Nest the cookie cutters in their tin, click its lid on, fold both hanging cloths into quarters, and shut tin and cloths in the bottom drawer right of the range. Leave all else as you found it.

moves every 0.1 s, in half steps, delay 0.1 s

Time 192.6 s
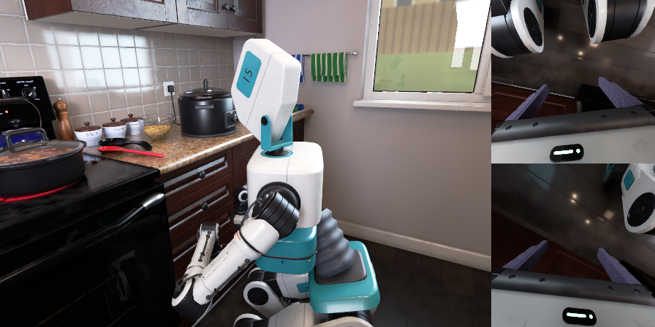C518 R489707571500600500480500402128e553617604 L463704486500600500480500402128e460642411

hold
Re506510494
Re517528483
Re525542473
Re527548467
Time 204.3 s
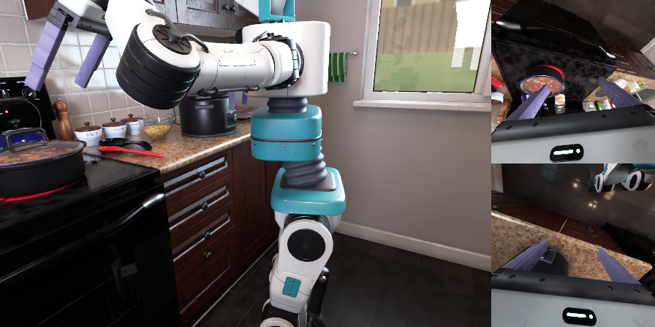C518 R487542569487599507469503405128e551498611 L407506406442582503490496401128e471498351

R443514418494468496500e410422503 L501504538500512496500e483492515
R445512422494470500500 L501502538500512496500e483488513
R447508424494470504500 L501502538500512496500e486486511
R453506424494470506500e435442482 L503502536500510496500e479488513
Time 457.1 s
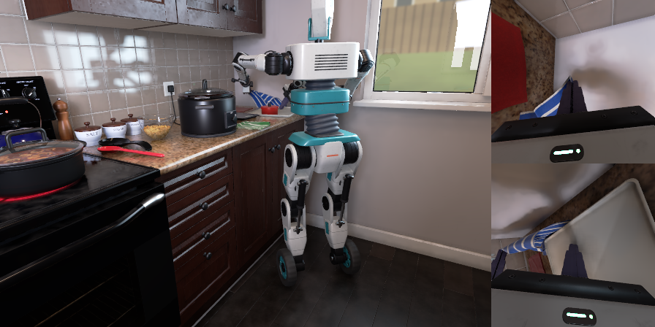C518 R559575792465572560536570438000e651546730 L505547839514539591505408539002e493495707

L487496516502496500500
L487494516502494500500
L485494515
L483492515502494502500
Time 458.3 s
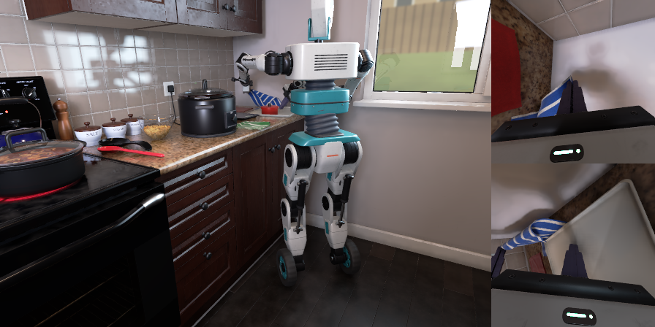C518 R559574792465571561536570438000e652546730 L504546843513539591504408539002e498496710

hold
hold
hold
hold
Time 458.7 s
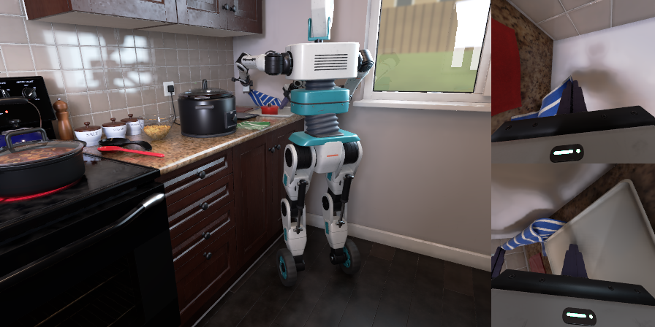C518 R559574792465571560536570438000e651546730 L504546843513539591504408539002e498496710

hold
hold
hold
hold
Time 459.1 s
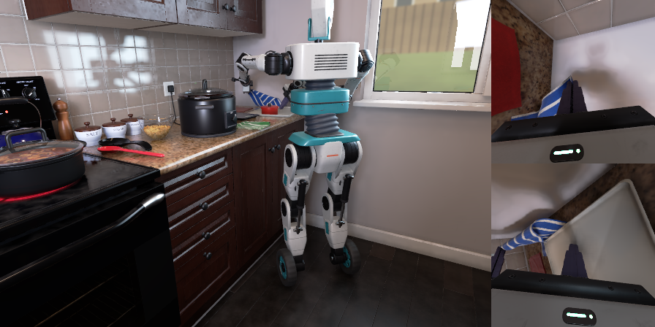C518 R559574792465571560536570438000e651546730 L504546843513539591504408539002e498496710

hold
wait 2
R500496498
R500488498
R500482500
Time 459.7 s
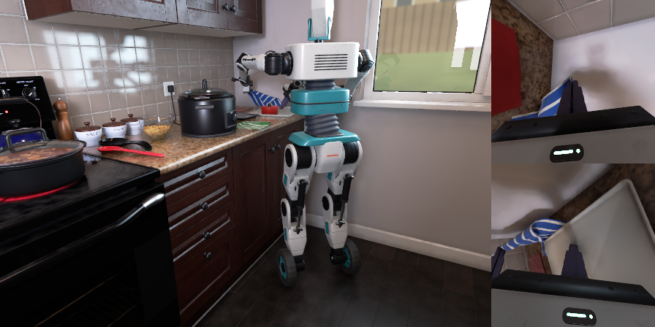C518 R559574792465572560536570438000e651546731 L504546843513539591504408539002e498496710

R500482500
R498488500
hold
hold
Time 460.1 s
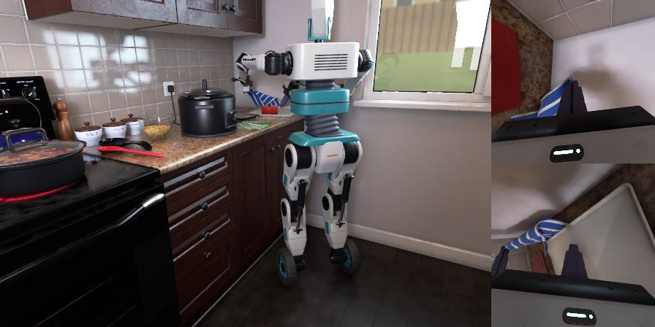C518 R558571792465572560536570438000e651545731 L504546843513539591504408539002e498496710

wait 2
L498496502
L498492502
L498490502502498500500
L498490502
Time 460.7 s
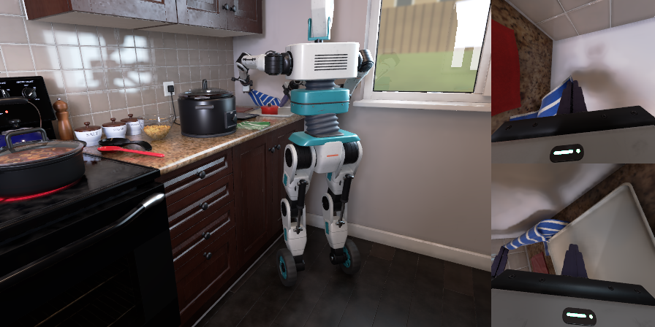C518 R558571792465572560536570438000e651545731 L504545843513539591505408539002e498496710

L498490504
L498488504
L498488502502498500500
L498488502
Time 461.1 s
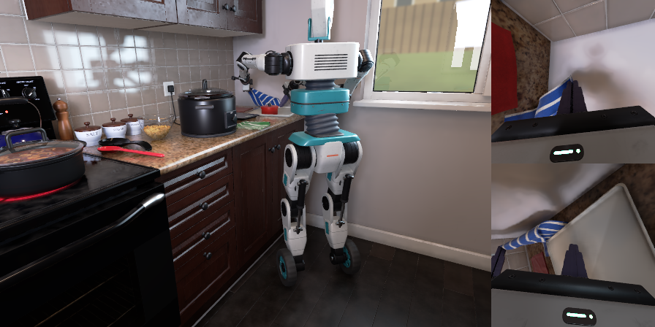C518 R558571792465572560536570438000e651545731 L504543843512539591504408538002e499494710

L498488504502498500500
L498488504
L498488502502498500500
L498488502
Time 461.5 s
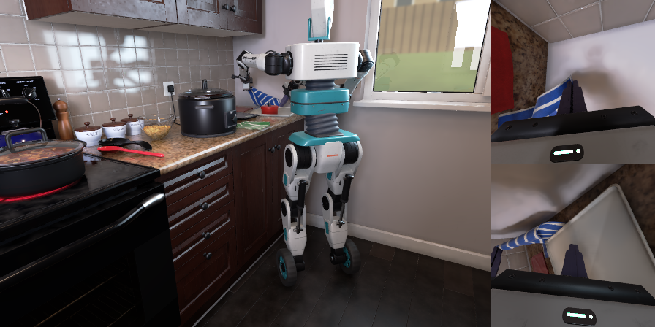C518 R559571792465572560536570438000e651545731 L503540844511537592504407537002e499493710

L498488504
L498488504
L498488502502498500500
L496488502
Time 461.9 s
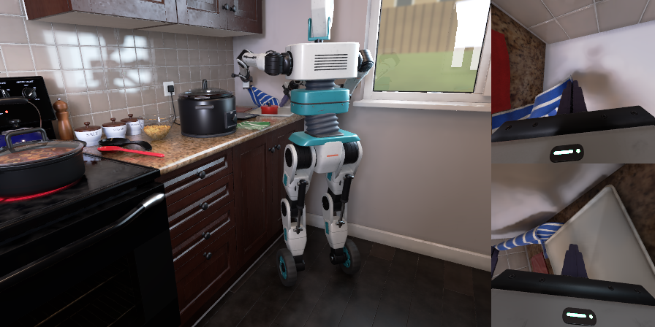C518 R559571792465572560536570438000e651545731 L503538845510537592504407537002e499491710

R500500500 L496488504502498500500
L498488504
L498490502502498500500
L498488502
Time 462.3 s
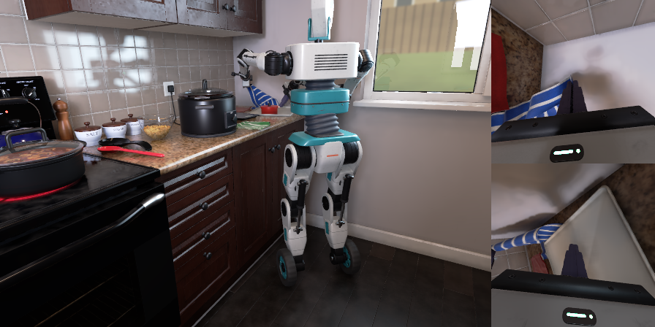C518 R559571792465572560536570438000e651545731 L503535845509536593503407536002e500490710

L498488504502500500500
L500488504502500500500
L500492502502498500500
L498492502
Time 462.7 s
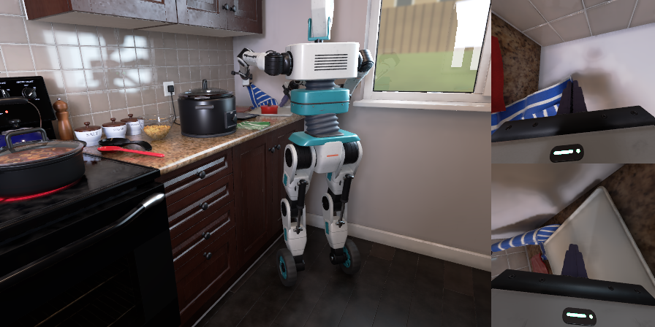C518 R559571792465572560536570438000e651545731 L503533846509535593503406535002e500489710

hold
hold
hold
hold
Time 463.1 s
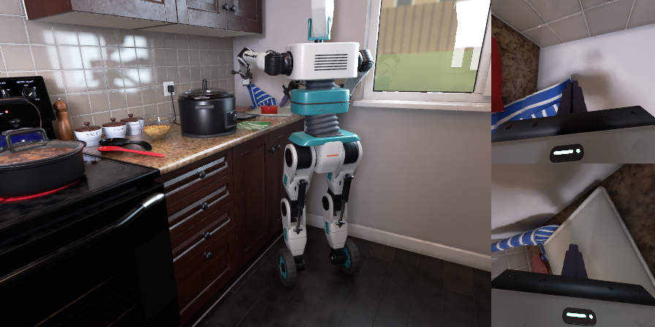C518 R559571792465572560536570438000e651545731 L502532846508535593503406534002e500489710

hold
L500500500
hold
hold
hold
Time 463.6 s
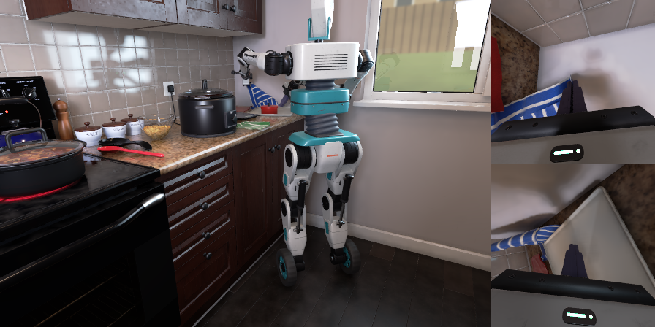C518 R559571792465572560536570438000e651545731 L502532846508535593503406534002e500489710

hold
R500508500
R500514500
R500516500
